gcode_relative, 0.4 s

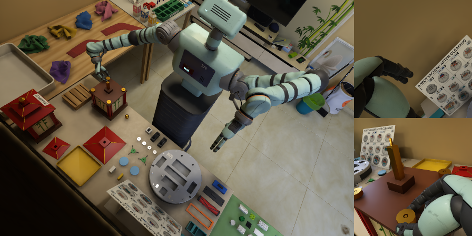R 228 -481 191, -24 77 -58, 95 30 0, 9, tips 13 24 104, 13 54 105, 5 37 58. L 364 292 641, 1 0 -100, -100 -1 -1, 81, tips 13 10 103, 18 -89 104, 3 -90 105. Base. Camera 816 234 1320, -51 -15 -85, -59 77 22

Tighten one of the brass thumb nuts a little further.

T1 G91 G1 X-1.2 Y0.2 Z0.3 A0.4 B0.2 C-18.4 S0.0
T1 M100 (middle) 0.1 0.1 -1.5
T2 G91 G1 X-0.6 Y-0.2 Z0.2
